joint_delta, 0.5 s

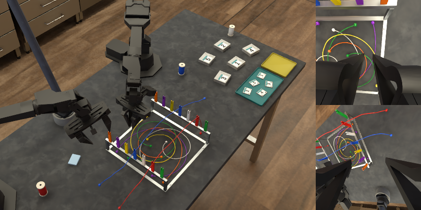R joints 53 0 88 0 73 -102, 319 -132 243, 20 25 -95, -40 -86 -31, 65. L joints 58 20 89 3 62 139, 307 64 96, 5 -16 -99, -99 13 -7, 16. Camera 893 -696 1231, -36 58 -73, 84 55 3

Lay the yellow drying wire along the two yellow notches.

L503561485506497778500
